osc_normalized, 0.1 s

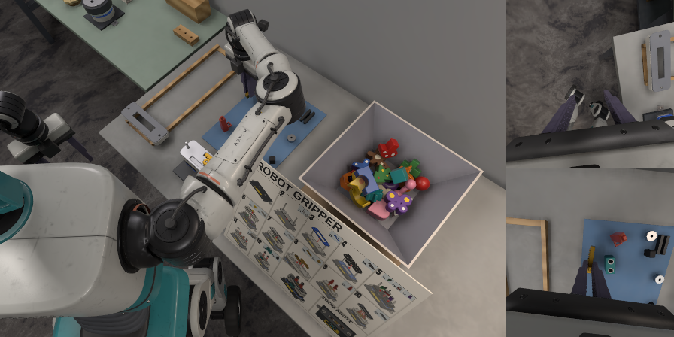R 590 -338 51, 0 0 -100, -74 -67 0, 10. L 319 140 119, 0 0 -100, 67 -74 0, 70. Base. Camera -83 -388 900, 42 5 -90, -2 -100 -7

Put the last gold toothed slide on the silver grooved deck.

[-0.091, 0.005, 0.032, 0.000, 0.004, -0.111, 1.00, 0.000, 0.000, 0.000, 0.000, 0.000, 0.000, -0.09, 0.000, 0.000, 0.000]
